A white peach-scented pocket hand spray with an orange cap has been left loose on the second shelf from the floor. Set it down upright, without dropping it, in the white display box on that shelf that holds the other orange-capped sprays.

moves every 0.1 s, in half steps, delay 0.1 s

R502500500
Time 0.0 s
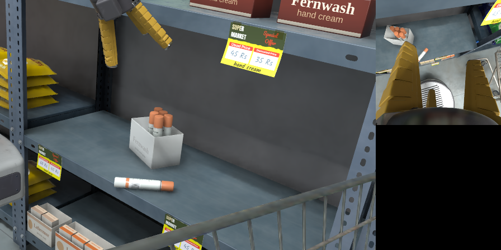C521 R483542454548583529577477440101e403462405

R502506500
R502518500e500518500
R500536500e500536500
R500550500e502544500
R502552502e504542502
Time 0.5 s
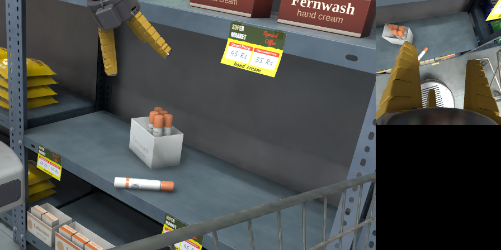C521 R482547454548583529577477440101e403465405

R502548502e504542502
R502542500e500542500
R502540500e498542500
R502532500e494542498
R500518500e494532496
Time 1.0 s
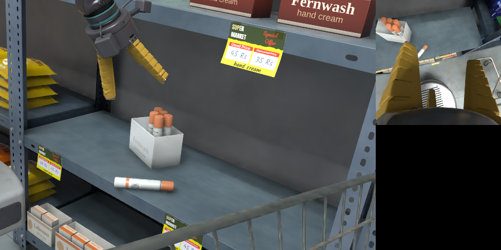C521 R483560454548583529577477440101e404479406

R500504500
hold
hold
hold
R507520510498496500460
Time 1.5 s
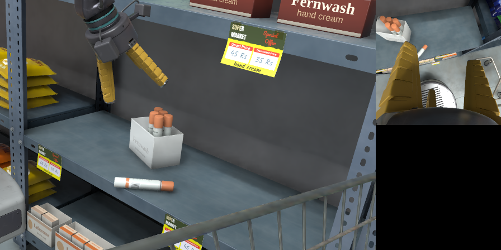C521 R482561454548583529577477440101e403481405

R513542521496490500460
R520566535492484499460
R525582544492482499500
R527590548490480499460
R525590550490478499460
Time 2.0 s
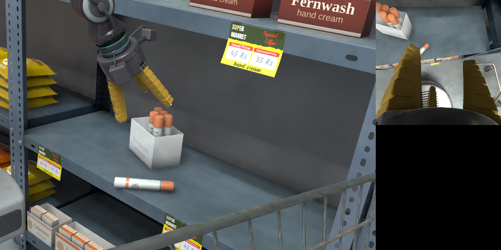C521 R487576462544585530583474451088e416481413

R525588550492480497465
R525590550492480497500
R527590550490480499500
R527588550490480499500
R527586550490480501500
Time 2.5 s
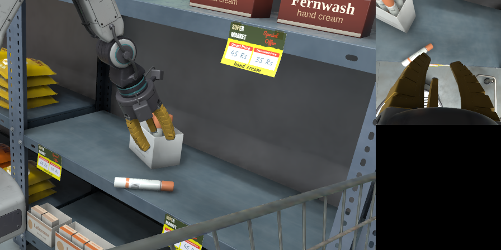C521 R495602476538587530591469473050e443493435

R527586550490482501500
R527586550490482503500
R527584550488480503500
R527576548488482505500
R525564542487486509500
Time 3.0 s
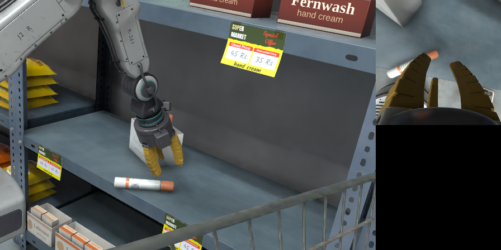C521 R502625489530592526595471492050e457512451

R518540529489490509500
R511520517491494507500
R503506508
hold
hold
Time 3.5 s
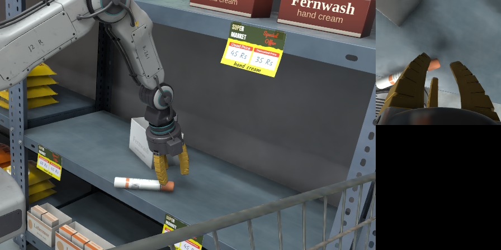C521 R505631494524595521597476499050e461519455

hold
R502502498
R502506500
R502510500
R502512500
R502512500
